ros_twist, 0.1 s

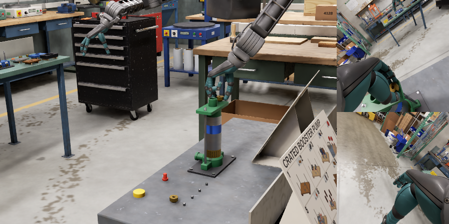R 612 -174 290, 0 0 -100, 100 0 0, 96, tips 15 -12 123, 21 106 124, 4 106 125, -13 107 122. L 248 589 238, 0 0 -100, -78 62 0, 25, tips 15 -27 124, 24 -66 125, 6 -66 125, -10 -40 66. Base. Camera 768 2034 663, -21 -93 -30, -97 23 -2

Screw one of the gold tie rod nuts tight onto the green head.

right_twist: {linear: {x: 0.000, y: 0.000, z: 0.000}, angular: {x: 0.00, y: 0.00, z: 0.00}}
right_gripper: {position: 0.096}
right_thumb: {thumb_x: 0.000, thumb_y: 0.000, thumb_z: 0.000}
right_index: {index_x: 0.000, index_y: 0.000, index_z: 0.000}
right_middle: {middle_x: 0.000, middle_y: 0.000, middle_z: 0.000}
right_ring: {ring_x: 0.000, ring_y: 0.000, ring_z: 0.000}
left_twist: {linear: {x: 0.004, y: 0.001, z: 0.000}, angular: {x: 0.00, y: 0.00, z: -0.12}}
left_gripper: {position: 0.018}
left_thumb: {thumb_x: 0.001, thumb_y: 0.010, thumb_z: 0.001}
left_index: {index_x: 0.005, index_y: 0.024, index_z: 0.001}
left_middle: {middle_x: 0.000, middle_y: 0.023, middle_z: 0.001}
left_ring: {ring_x: 0.000, ring_y: 0.000, ring_z: 0.000}
cmd_vel: {linear: {x: 0.000, y: 0.000}, angular: {z: 0.00}}
